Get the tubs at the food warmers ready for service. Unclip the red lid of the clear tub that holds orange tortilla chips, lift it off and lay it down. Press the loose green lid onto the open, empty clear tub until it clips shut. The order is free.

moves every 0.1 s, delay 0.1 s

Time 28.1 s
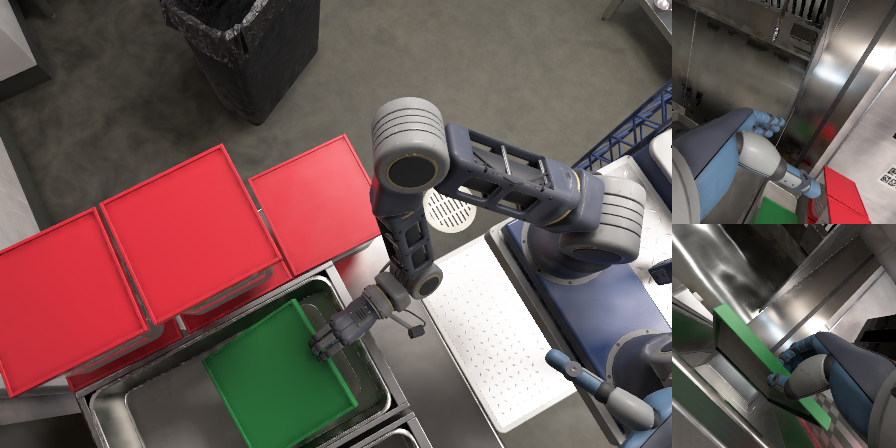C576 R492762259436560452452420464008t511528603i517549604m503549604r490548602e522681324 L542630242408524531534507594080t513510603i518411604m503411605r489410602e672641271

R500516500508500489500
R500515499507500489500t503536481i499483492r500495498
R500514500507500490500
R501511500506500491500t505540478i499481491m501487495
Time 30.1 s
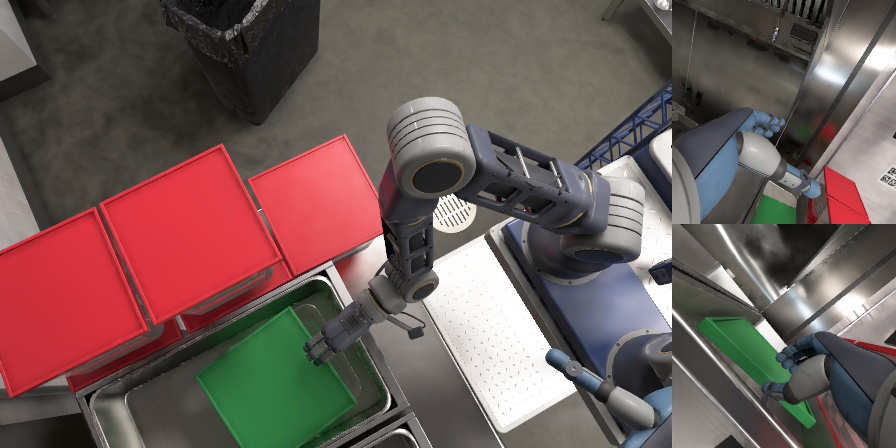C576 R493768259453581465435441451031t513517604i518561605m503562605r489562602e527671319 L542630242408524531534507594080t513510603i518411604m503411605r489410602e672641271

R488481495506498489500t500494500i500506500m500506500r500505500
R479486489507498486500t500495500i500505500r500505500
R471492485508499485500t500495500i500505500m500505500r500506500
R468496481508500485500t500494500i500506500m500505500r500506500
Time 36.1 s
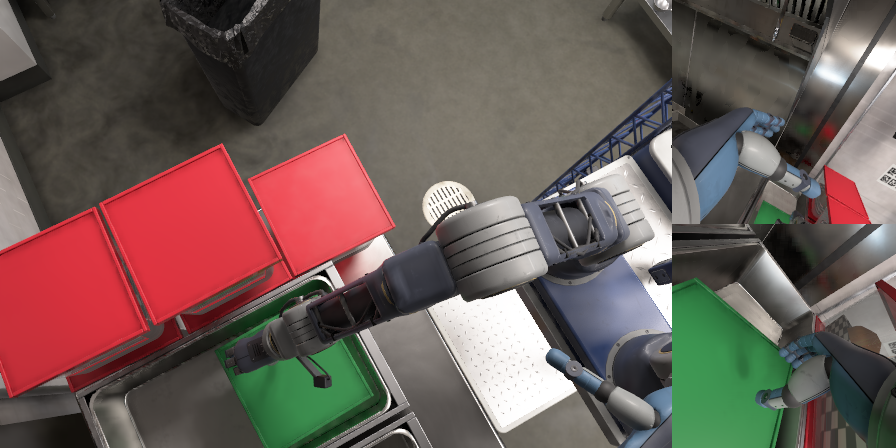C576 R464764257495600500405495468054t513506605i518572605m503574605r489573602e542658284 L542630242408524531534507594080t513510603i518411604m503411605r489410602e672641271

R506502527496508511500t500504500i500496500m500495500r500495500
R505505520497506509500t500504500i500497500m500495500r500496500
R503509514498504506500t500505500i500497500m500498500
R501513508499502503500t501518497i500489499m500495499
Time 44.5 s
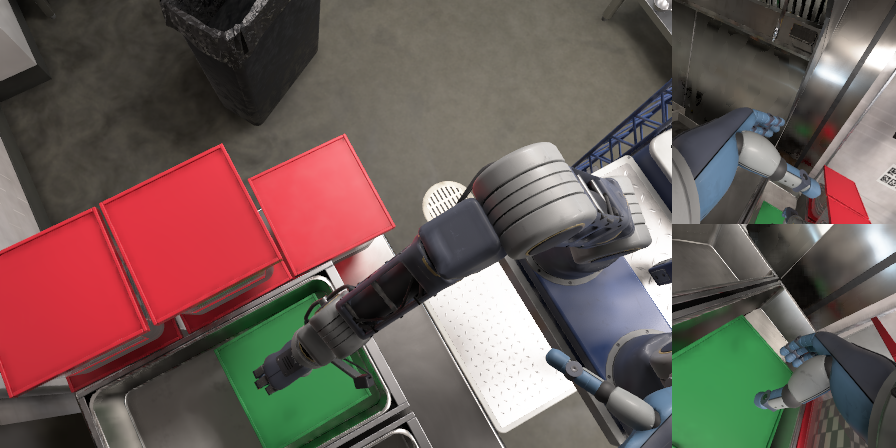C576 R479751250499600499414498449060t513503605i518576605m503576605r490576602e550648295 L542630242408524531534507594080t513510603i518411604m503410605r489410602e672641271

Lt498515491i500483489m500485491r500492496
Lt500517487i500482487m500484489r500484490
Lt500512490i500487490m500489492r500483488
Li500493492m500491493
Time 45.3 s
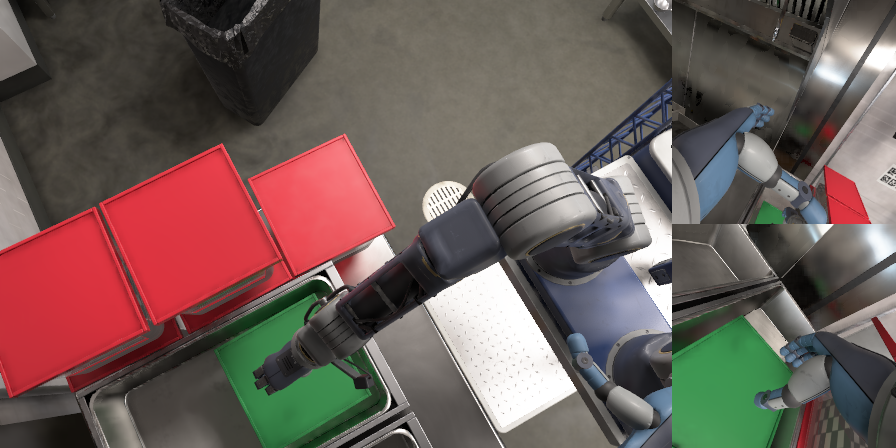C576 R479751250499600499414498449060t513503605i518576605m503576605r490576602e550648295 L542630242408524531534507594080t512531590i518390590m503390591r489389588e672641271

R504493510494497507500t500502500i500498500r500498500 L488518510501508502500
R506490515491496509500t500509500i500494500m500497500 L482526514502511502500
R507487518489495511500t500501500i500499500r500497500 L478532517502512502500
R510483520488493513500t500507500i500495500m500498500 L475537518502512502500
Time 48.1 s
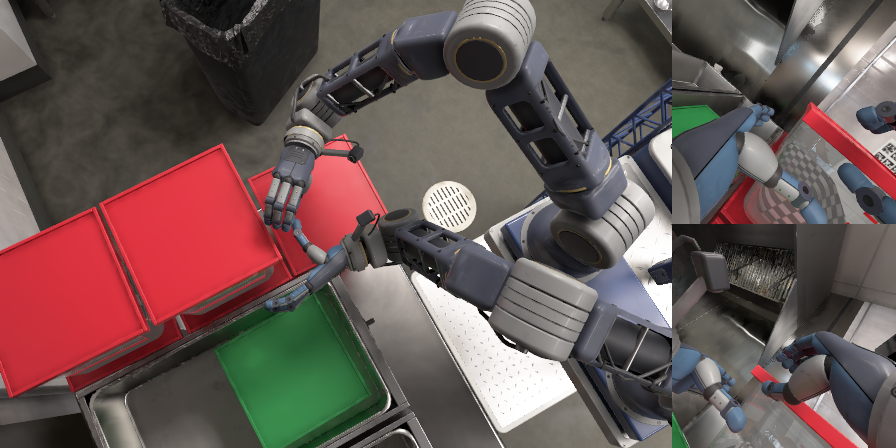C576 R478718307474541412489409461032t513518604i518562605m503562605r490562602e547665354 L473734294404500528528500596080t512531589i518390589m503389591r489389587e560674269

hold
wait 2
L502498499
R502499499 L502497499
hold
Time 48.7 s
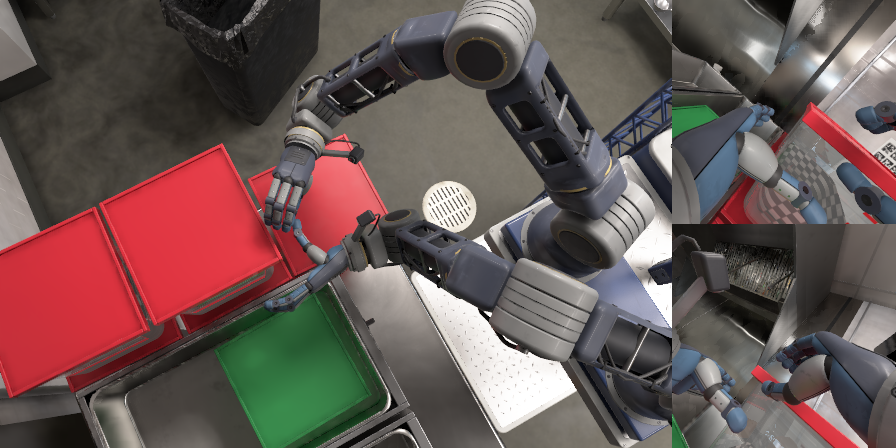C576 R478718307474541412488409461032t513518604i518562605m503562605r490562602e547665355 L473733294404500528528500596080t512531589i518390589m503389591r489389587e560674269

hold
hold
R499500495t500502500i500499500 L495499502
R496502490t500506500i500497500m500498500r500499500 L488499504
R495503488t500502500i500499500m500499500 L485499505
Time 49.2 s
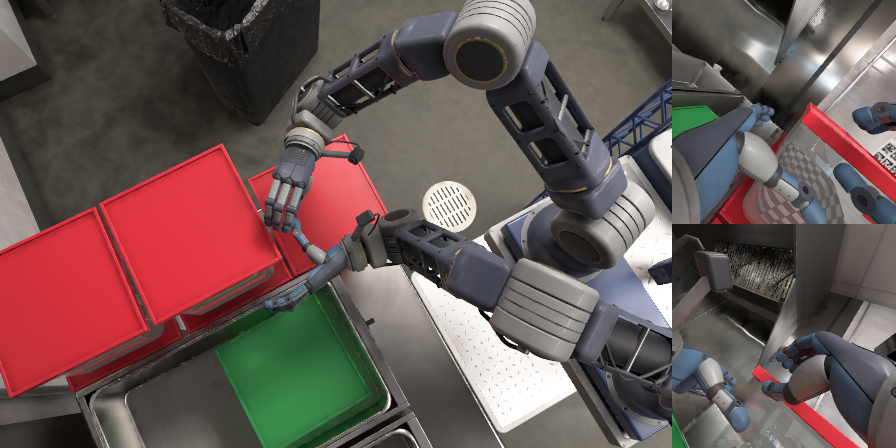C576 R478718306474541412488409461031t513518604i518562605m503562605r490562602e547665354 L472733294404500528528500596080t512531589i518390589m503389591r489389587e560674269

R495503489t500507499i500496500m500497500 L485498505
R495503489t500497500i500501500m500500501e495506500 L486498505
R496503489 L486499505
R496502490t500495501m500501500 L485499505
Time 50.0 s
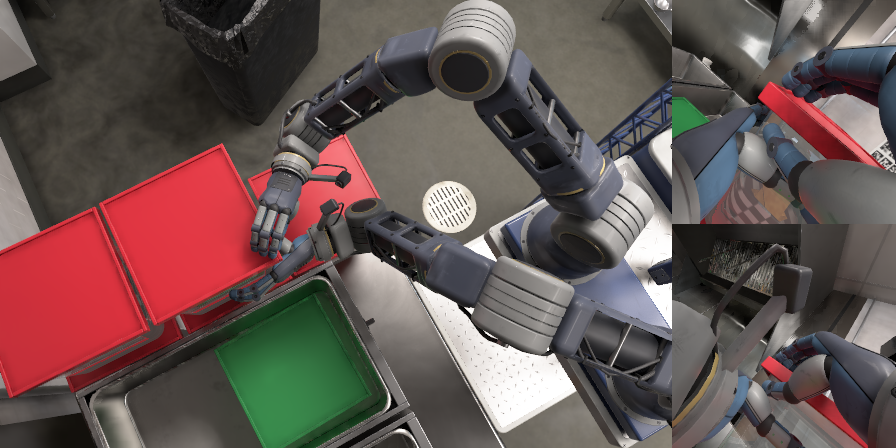C576 R473721297474541412488409461030t513518604i518561605m503561605r490562602e542669352 L459733298404500528528500596080t512531589i518390589m503389591r489389587e556681271

Rt500504500i500496500m500497500r500496500
Rt500510498m500497499
Rt500503500m500497500
Rt501513497i500495499m500497499
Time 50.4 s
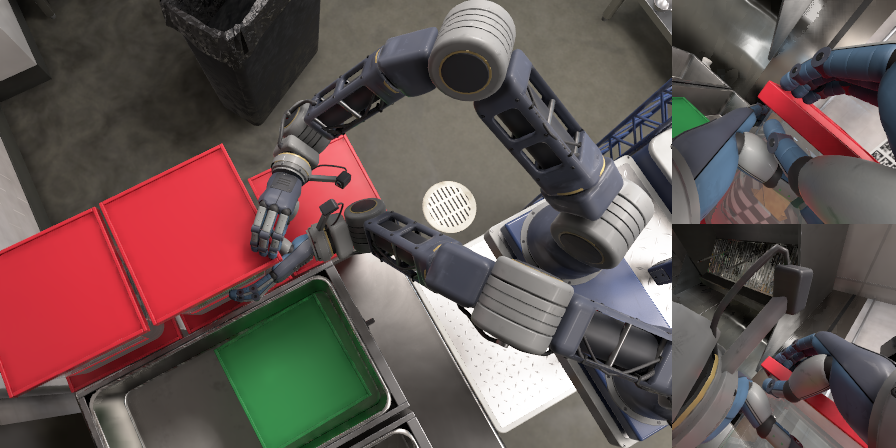C576 R473721297474541412488409461023t513523604i518558605m503558605r490558602e542669352 L459733298404500528528500596080t512531589i518390589m503389591r489389587e556681271

Rt501520493i500489497m500494498r500496500
Rt503530487i499484495m500491497r500495500
Rt502524489 Lt500497503i500505504m500505504r500505504
Rt502523489i499483494 Li500501502m500501501
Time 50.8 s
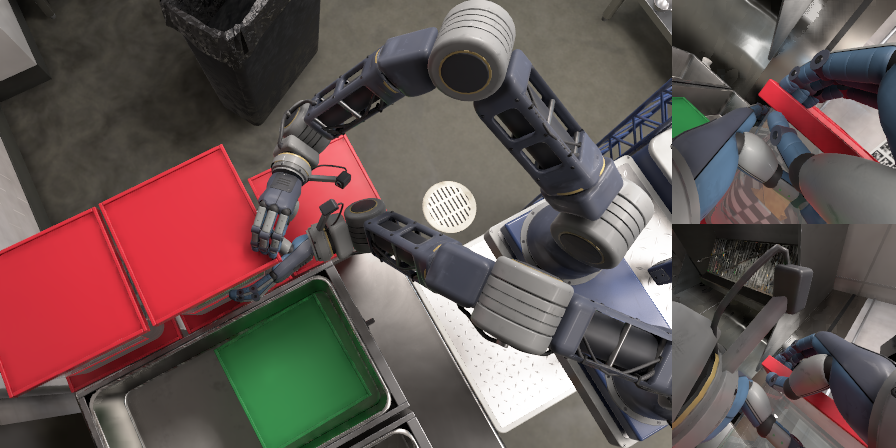C576 R473721297474541412488409461013t514529603i517556605m503553603r490554602e542669352 L459733298404500528528500596080t512531589i518390590m503389591r489389587e556681271

Rt502526487i500481493m500494498 Lt500489507i500506504m500504501
Rt501519492i501485495m500496499 Lt500497503i500501501m500501501
Ri501486495 Lt500491505i500507503m500505502r500501501
Rt500519492 Lt500492505i500506504m500504503r500504503
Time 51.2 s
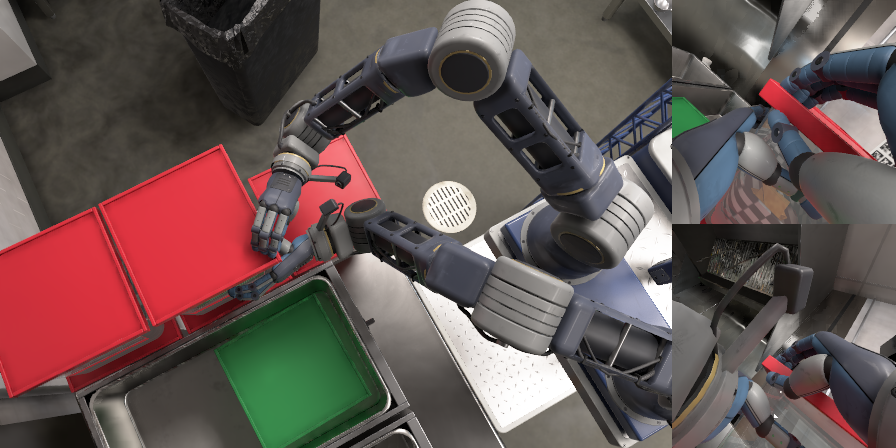C576 R473721297474541412488409461012t515529603i517556605m503553603r490553603e542669352 L459733298404500528528500596080t512525594i518394593m503393593r489393591e556681271

Rt501523489i500484494m501496498 Lt500496503i500504503r500505504
Rt501526487i500482493m501494498 Lt500502499i500501501m500501501
Rt502529484i500480492 Lt500501499i500502501m500501501r500504503
hold
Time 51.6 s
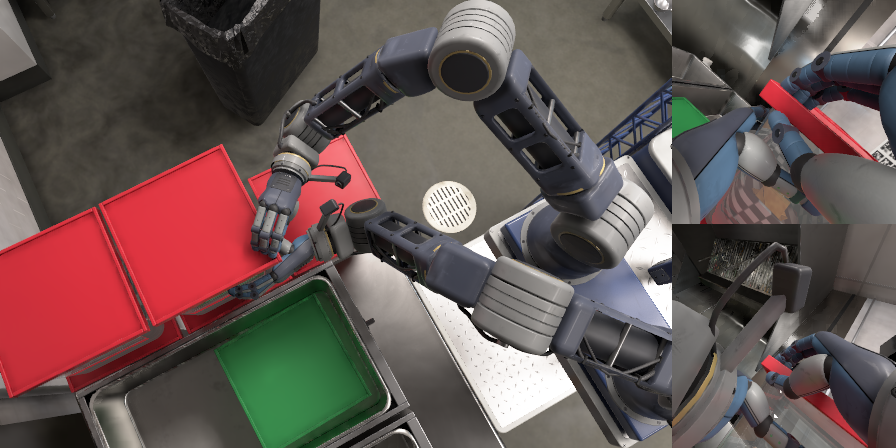C576 R473721297474541412488409461012t515529603i518555605m504553603r490553602e542669352 L459733298404500528528500596080t512523596i518396594m503396595r489398595e556681271

Rt501532483i498477491m500490497r500497500 Lt500498501i500503502m500502502r500502501
R503497499 L500500501
R504495499 L499501501i500502501m500501501r500502501
R505494498t502532482r500493497 L498502501i500502501
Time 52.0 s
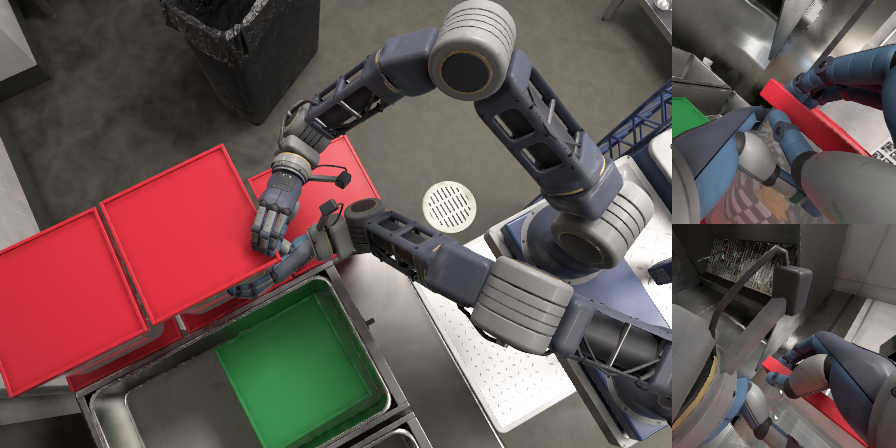C576 R473721297474541412488409461010t514529603i513552604m503552604r490552603e542669352 L459733298404500528528500596080t513523595i518397595m503396596r490398595e556682271

R506493498 L498503501m500502501
R506493498 L497503502t498497502
R507492498 L496503502t497495503m500501501r500501501
R508492497r501497499 L496504501
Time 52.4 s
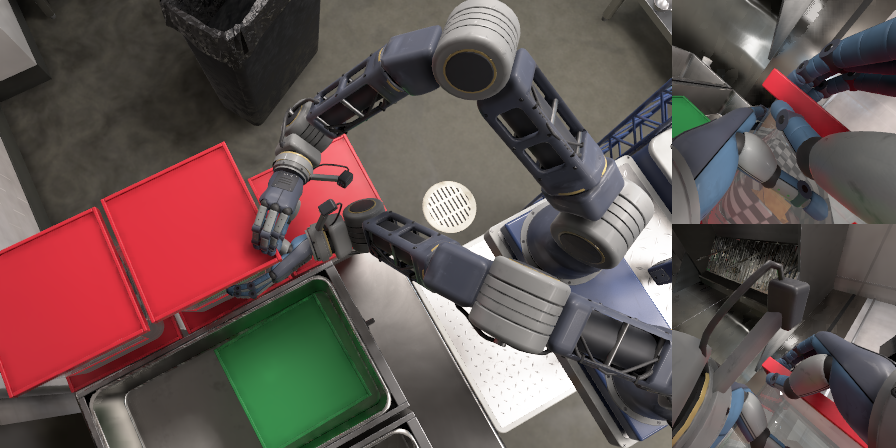C576 R474720297474541413488409461010t514528604i513552604m503551604r489549602e543667352 L458734298404500528528500596080t515527594i518396594m504396596r490398595e556682272

R508491497t504534481i504482492r501496499 L495504501
R507494498 L495502501
R508494498 L495503501t496494503i499505503m499503501r499504502
R508495497i500480491 L495504502t498495503m499505502
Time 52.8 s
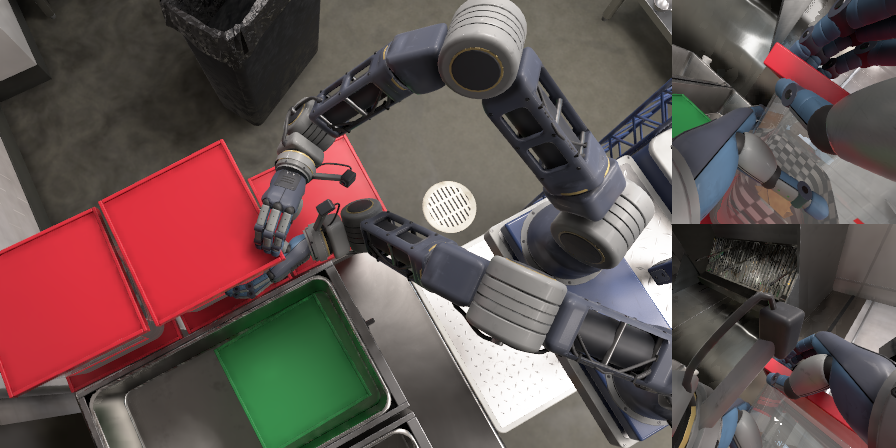C576 R475717297473541413488409461010t513529603i517553605m504551604r490550602e545665351 L457735298404499528528500596080t515526594i519394593m504394595r490396595e555684272

R509495497 L493505502
hold
R507498497500498500500
hold
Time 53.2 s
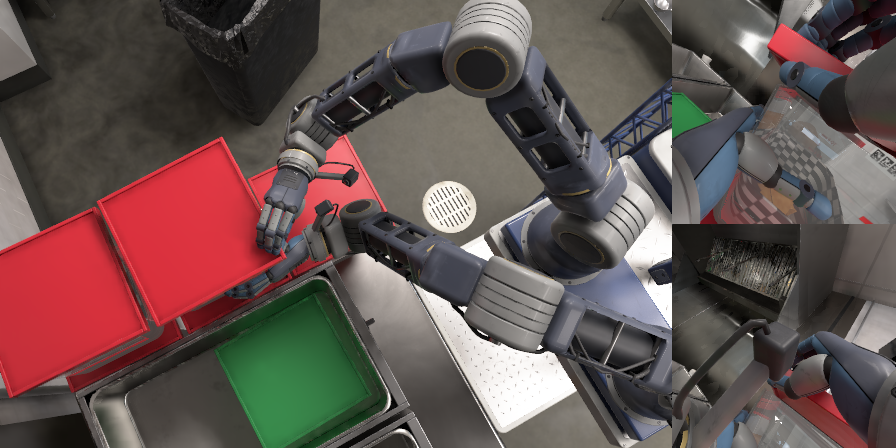C576 R476716297473541413488409461010t512529603i513552604m503551604r489550602e546664351 L457736299404499528528500596080t518527593i519394593m504394595r490397595e555685272

hold
R503497498 L498501501t496495503i499504503m499504502r499503501
R500495499 L501500501t499499501i500501501m500501501r500501500
R498494499 L503499500t500501499i500499499m500499499r500499499
R496494499 L505498499t500504497i500496497m500496497r501496497
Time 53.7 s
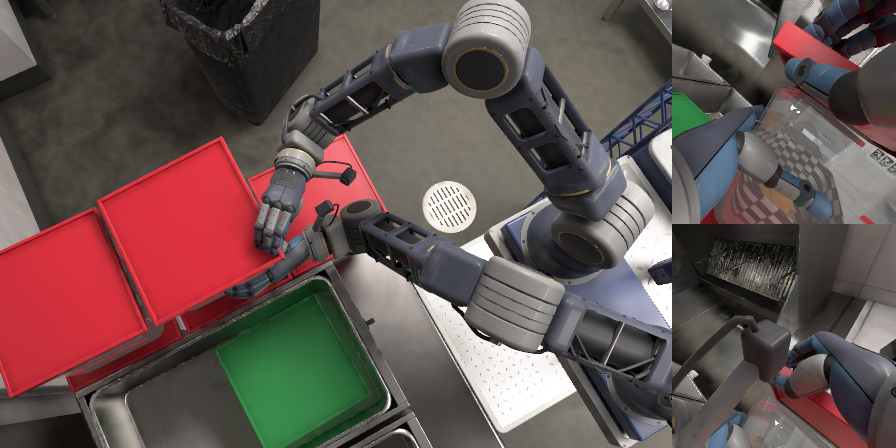C576 R475715297474540412489409461009t513530603i513552604m503551604r489550602e546664351 L457736299404500528528500596080t518527593i519394593m504394596r490397595e555685272

R495494500 L506497498t501504495i500496496m500495495r501495496
R495492500499500501500 L507496498t501503496
R496485500495499503500t501525487i504484494m500494497 L514498495t500502498r500496497
R498477499491499505500t499521490i504486495m500495498r500498499 L522499493t497500499r499495496
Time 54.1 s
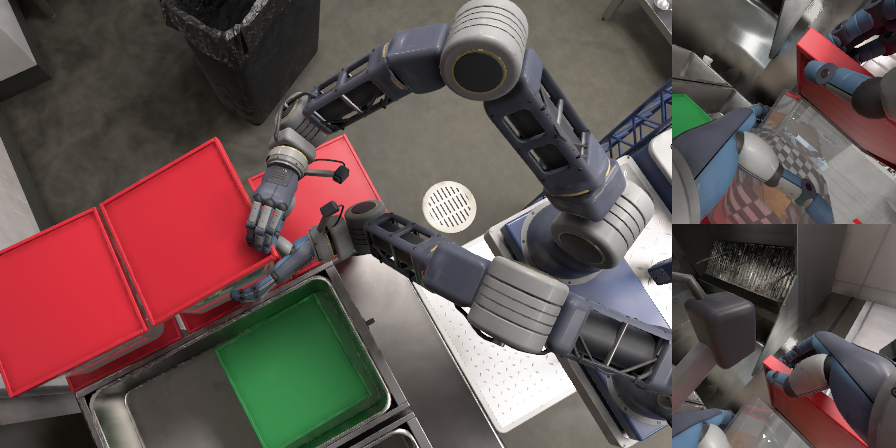C576 R472712297474539412490408462008t515531603i513553604m503551604r490548602e545664350 L460736298404500528528500596080t519531589i519390590m504389591r491392591e556683272

R498473499489499507500r500499500 L528500492t496500500i499500500r499496497
R498471498489498508500t498523488i501484493m500495498 L532501491t496500500m499500500r499498498
R498471498489498507500t501520489i500484493m501495498r500498499 L533501490t497500500
R499473499489499507500t502522487i500481491m501494497r500499500 L530500491
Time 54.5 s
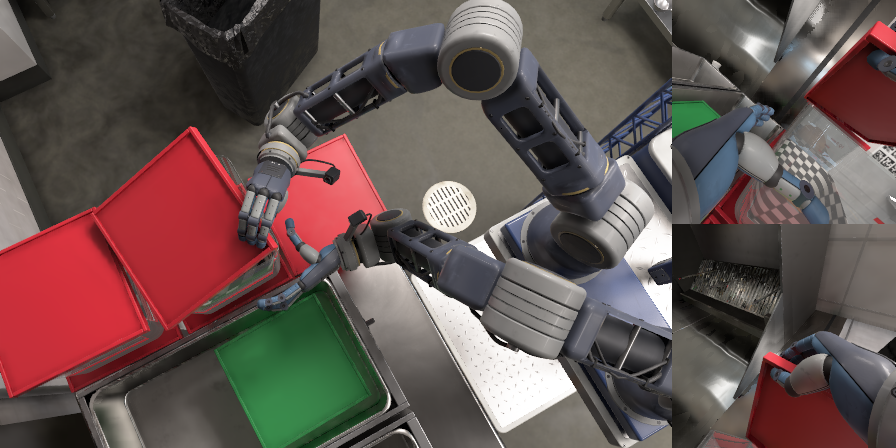C576 R470700296473522406500403478000t514537600i517551604m503548603r490547601e544666351 L472737294404500528528500596080t514532589i518390589m504389591r490388588e558677270

R500484499493499504500m501494498 L519500495m500501500
R501494499t502523487i500480491m500492497r500497499
Rm500493498
R502499500500500501500
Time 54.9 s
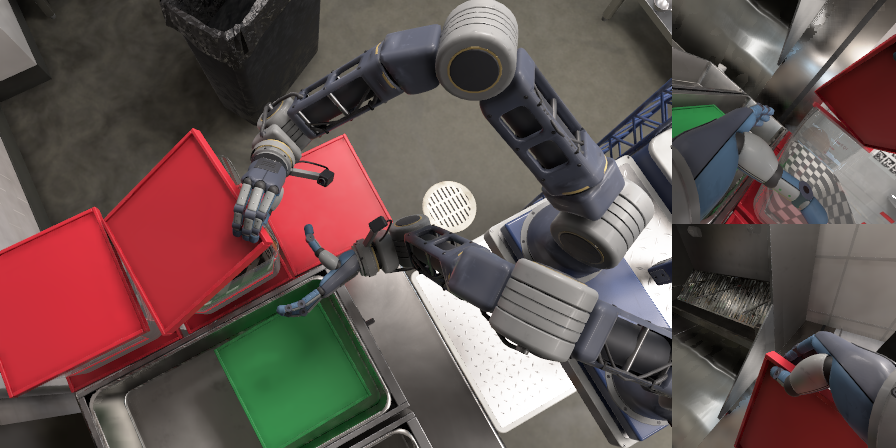C576 R470694296474513404504401486000t515538600i514550604m504546602r490545601e543667351 L478737292404500528528500596080t513531589i518390589m503390591r489388588e560674269

R502499500t500523487i501478490 L502499500
R502498500
R504493500499500503500
R506489502498500505500
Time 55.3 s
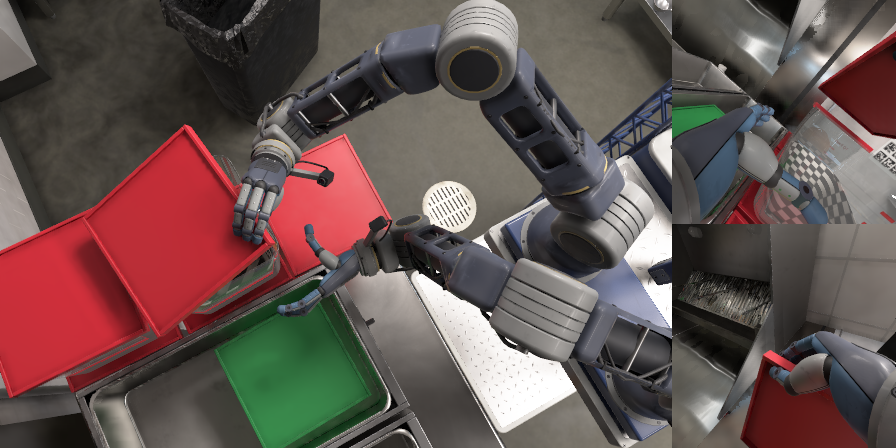C576 R470694296474512404505401486000t515537601i518550604m504547603r490544600e543667351 L478737293404500528528500596080t513531589i518390589m503390591r489388588e560674269

R507488503498500507500
R508489503498500509500t499524486r501498499
R508490503497500510500
R508491504497500510500
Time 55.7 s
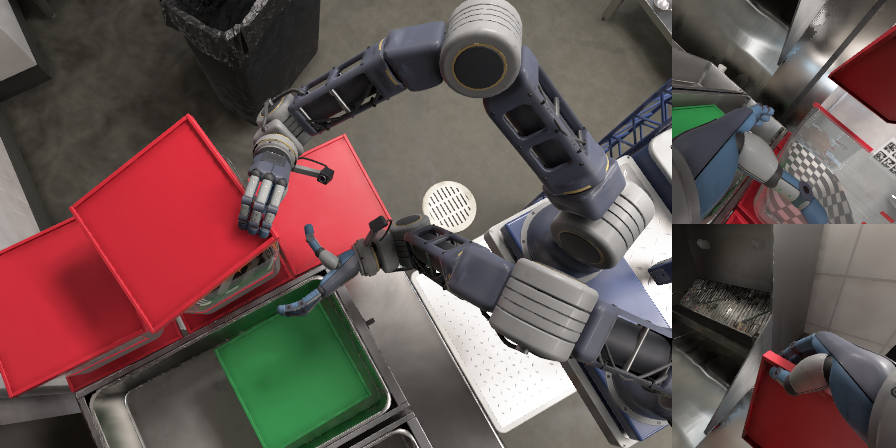C576 R472689297473506404516402489000t515537601i519550604m504547603r490544600e545666352 L478737293404500528528500596080t513531589i518390589m503390591r489388588e560674269

R509491504497500510500
R509491503497500509500
R506494502498500505500
R503497500499500502500
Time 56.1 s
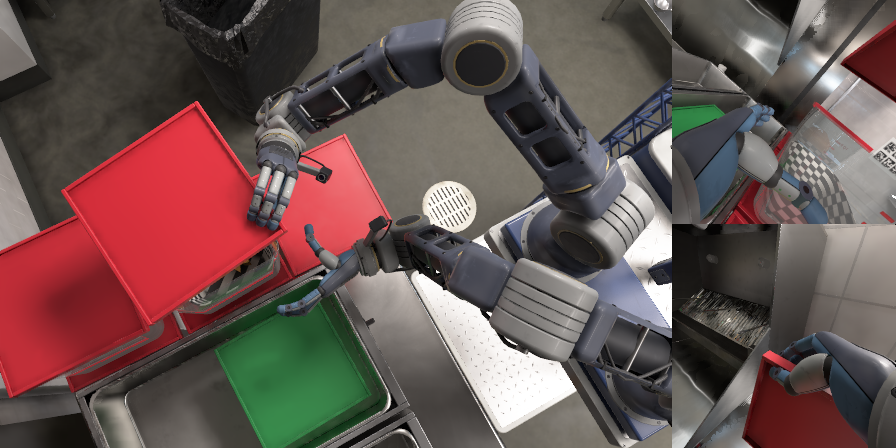C576 R475685299472498404529404494000t515537601i519550604m504547603r490544600e545666353 L478737293404500528528500596080t513531589i518390589m503390591r489388588e560674269

Ri498478489m500493497
hold
R503499500t498523487 L504499498499499500500
R510500504501504499500 L516496493495497498500
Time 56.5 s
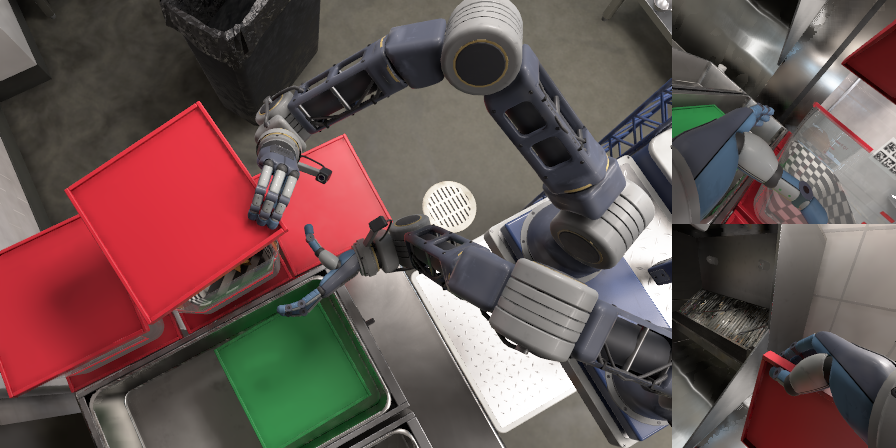C576 R475685299472497404529405494000t515537601i517550604m504546603r490543600e545666353 L478737292404500528528500596080t513531589i518390589m503390591r489388588e560674269

R520501507502509497500e523482506 L529492486492494496500
R535503511503510496500 L534485477489492495500
R547505512503509496500 L533482470488491494500
R552508512503507496500e542476506 L531480466488490493500
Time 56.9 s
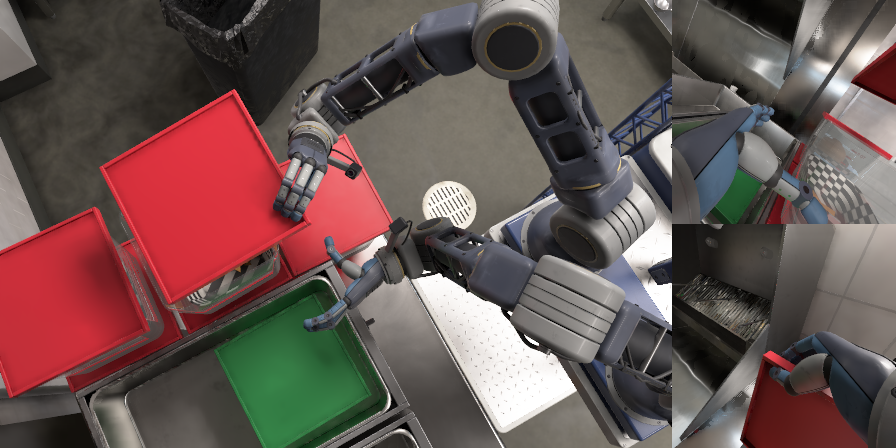C576 R486687302461502408523404488000t515537601i517550604m503546603r490543600e554660355 L489733285402509518519511597080t513531589i518390589m503390591r489388588e564667269

R553510512503505496500e542485513 L529479465488489493500
R553513513503502497500e538490513 L527479465488490494500
R552516512504500497500e530492508 L527480466489490494500
R549521512503499498500 L525482470490491495500
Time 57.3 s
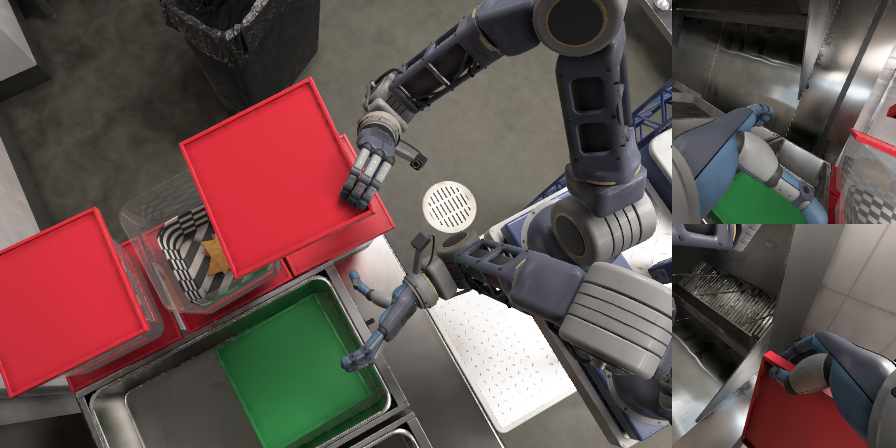C576 R508693308455508411517403482000t515537601i517550604m503546603r490543600e571652358 L502725269402521501507528596080t513531589i518390589m503390591r489388588e574655265

R546526513503498499500t497523487m501493496r500498499 L522483475491492497500
R542531514502496499500 L518486480493493498500
R537536516502496499500 L515490486495495498500
R529542516501495500500m500494497r500498499 L509494492497497499500
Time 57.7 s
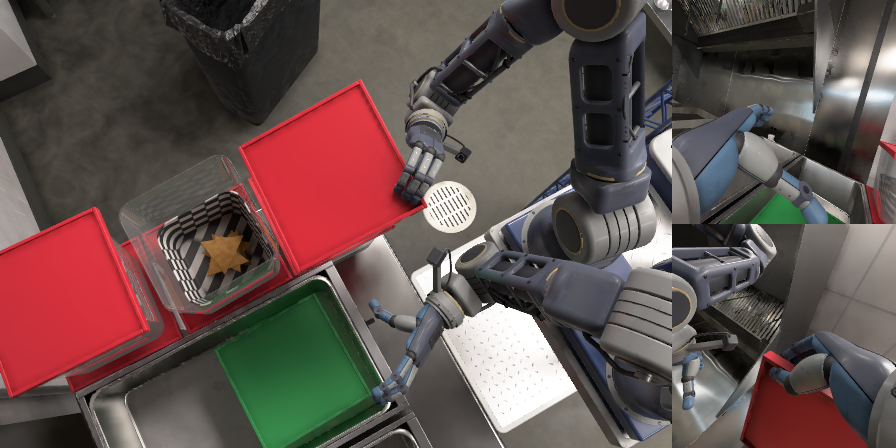C576 R527705314458513410514403480000t515537601i517549604m505546603r490543600e579652363 L510719258404526487498539592080t513531589i518390589m503390591r489388588e582648262

R520547515500495500500 L504497497
R510551515499495501500
R503552514498496503500e486556535
R497553512497497504500
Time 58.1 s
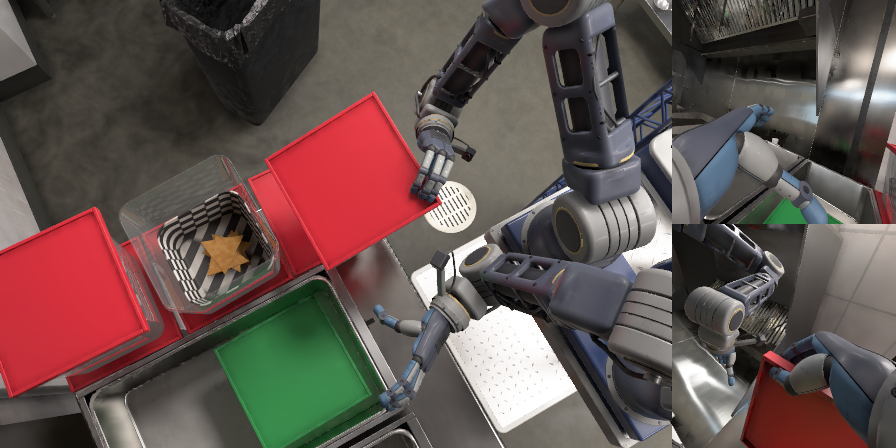C576 R534726320463511408516403482000t515537601i517549604m504546603r490543600e576669378 L512718257405526485497541591080t513531589i518390589m503390591r489388588e583647262

R492552510496499504500t496522488r501497499
R490549508494500505500
R490545506492502506500
R493537504492503506500
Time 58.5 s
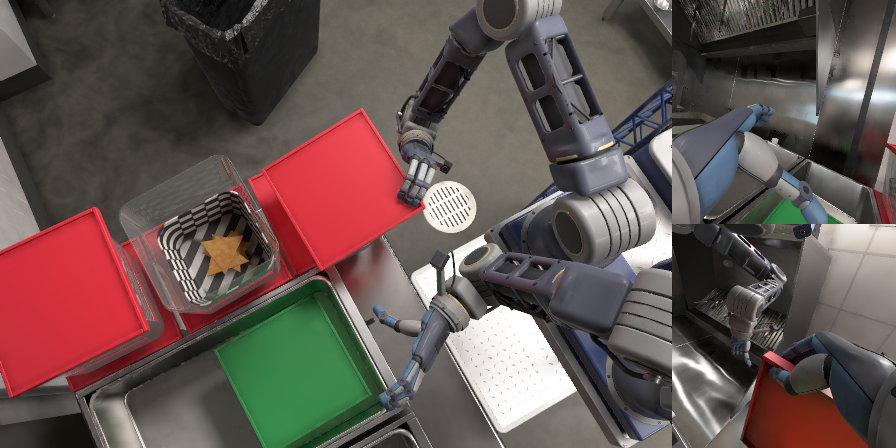C576 R530748324464501407523403490000t515536601i517549604m504546603r491542600e568696389 L512718257405526485497541591080t513531589i518390589m503390591r489388588e583647262

R497528501493503505500
R500521500496503503500
R501517500e502522502
R501516501 Le498500498
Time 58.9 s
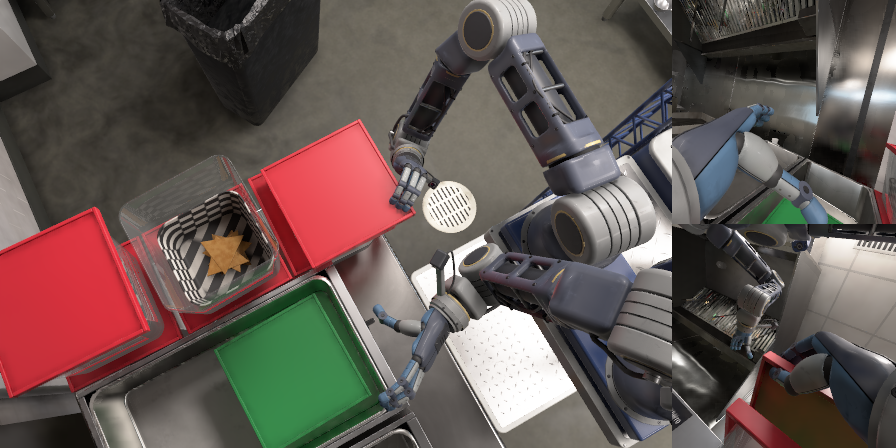C576 R528760325460491409528404498000t515536601i517549604m504546603r491542600e565716391 L511718257405526485497541591080t513531589i518390589m503390591r489388588e583647262

R502515500
R502515500
R501515500
R501509500
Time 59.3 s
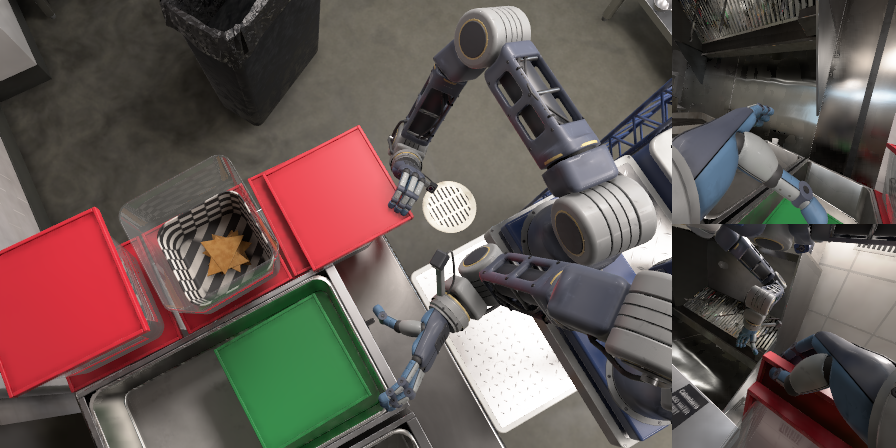C576 R528768325460491409528404497000t515536602i517549604m504546603r491542600e565723391 L511718257405526485497541591080t513531589i518390589m503390591r489388588e583648261

Rt495520490i500481491m500495498
Rt496520490i500479490m500494497
Rt497521488i500479489m500493496r500496498
Rt498516492i501484493m500494497r500497498
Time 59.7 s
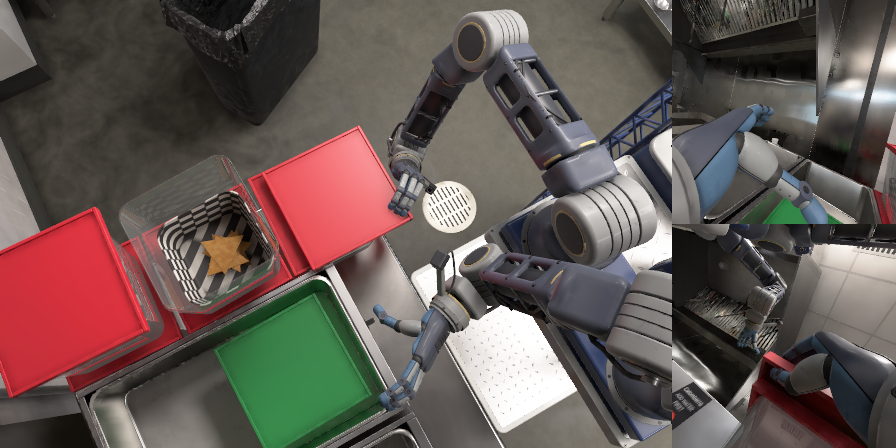C576 R528769325460490409529404498000t513537602i516550604m504547604r491544600e564725391 L512718257405526485497541591080t513531589i518390589m503390591r489388588e583647261

Rt499506498i500494498m500498499r500499499
Rt500499500i499501500m500501500r500501500
Rt500496500i500503500m500503500r500503500
Rt500495500i500504500m500504500r500505500
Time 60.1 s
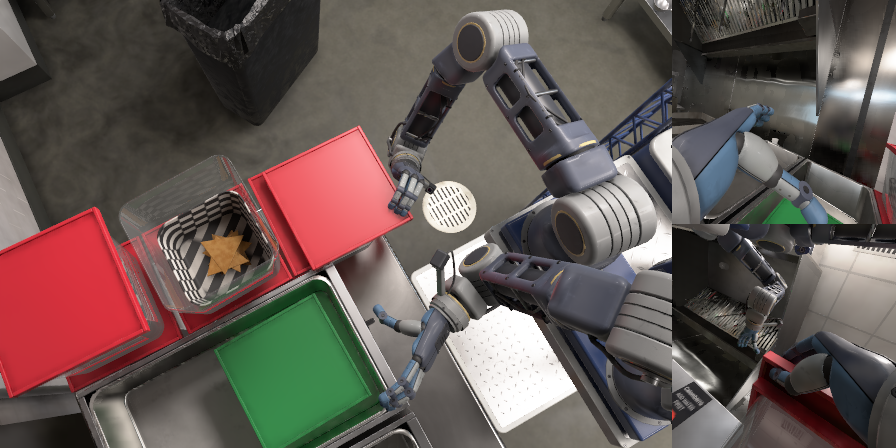C576 R528769325460491409529404497002t514536602i516552605m504549604r491545600e564725391 L512718257405526485497541591080t513531589i518390589m503390591r489388588e583648261

Rt499477502i500517500m500518501r500521501
Ri501520500m499519501
Rt499482502i502516500m499514501r500513501
Ri502503500r499507500
